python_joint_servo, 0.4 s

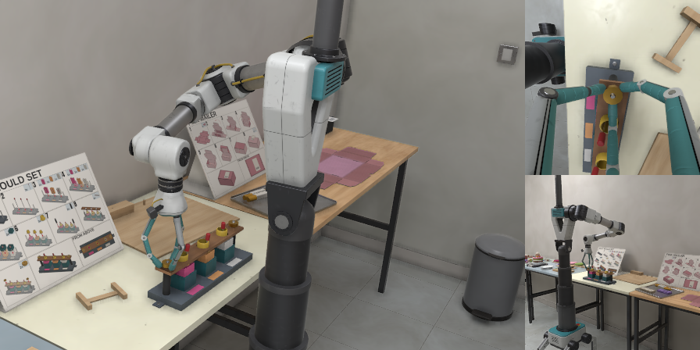R joints 69 27 -104 111 -116 76 -59, 314 -9 906, -1 0 -100, 86 -51 -1, 24, tips 0 -18 198, 17 9 199, -15 9 199. Torso joints 540. Base. Camera -386 1265 1705, 32 -88 -35, -92 -38 9
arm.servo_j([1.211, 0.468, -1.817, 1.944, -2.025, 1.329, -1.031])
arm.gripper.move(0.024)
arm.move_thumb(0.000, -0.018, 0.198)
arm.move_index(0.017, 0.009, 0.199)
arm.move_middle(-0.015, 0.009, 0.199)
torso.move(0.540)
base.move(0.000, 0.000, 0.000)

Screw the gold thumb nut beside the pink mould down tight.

arm.servo_j([1.071, 0.502, -1.659, 1.958, -2.103, 1.444, -0.120])
arm.gripper.move(0.009)
arm.move_thumb(0.000, -0.008, 0.195)
arm.move_index(0.000, 0.002, 0.193)
arm.move_middle(-0.003, 0.000, 0.194)
